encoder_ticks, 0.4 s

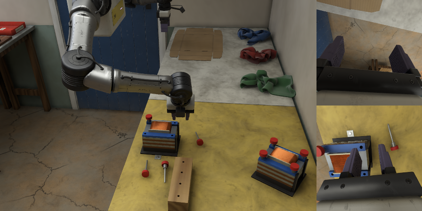R joints 22 75 -37 96 100 -74 96, 413 -465 130, -3 42 -91, 100 6 -1, 37. L joints -19 62 7 144 63 -103 44, 262 364 179, 0 0 -100, 0 -100 0, 94. Torso joints 405. Base. Camera 488 -1437 793, -13 83 -54, 99 13 -4
2294,2901,1630,3142,3181,1203,3138,37,1833,2754,2131,3684,2770,871,2551,94,405,0,0,2048

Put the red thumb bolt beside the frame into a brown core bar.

2429,2686,1595,2775,3203,1037,2853,37,1833,2753,2131,3685,2770,871,2551,94,405,0,0,2048
